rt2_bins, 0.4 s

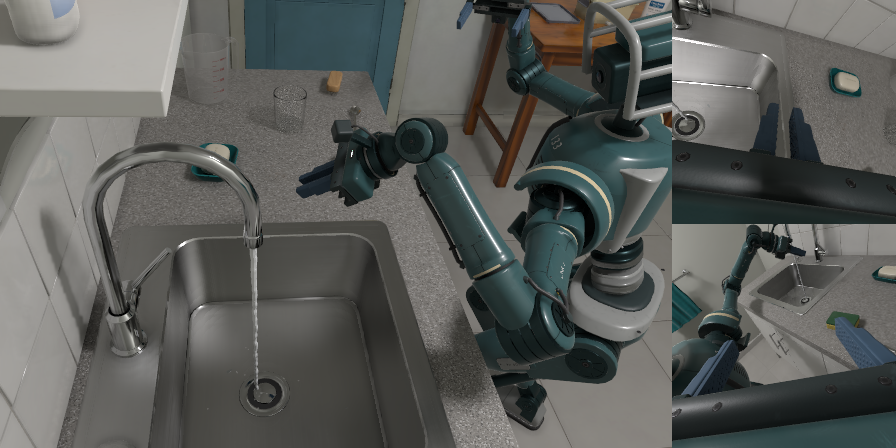R 366 -51 1202, -16 94 -30, 98 12 -13, 110. L 379 540 1089, 74 26 -62, 48 -85 21, 14. Camera -33 1084 1608, 41 -63 -66, -80 -60 9

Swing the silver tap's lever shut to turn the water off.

0 128 128 128 128 128 128 0 161 191 101 141 149 178 254
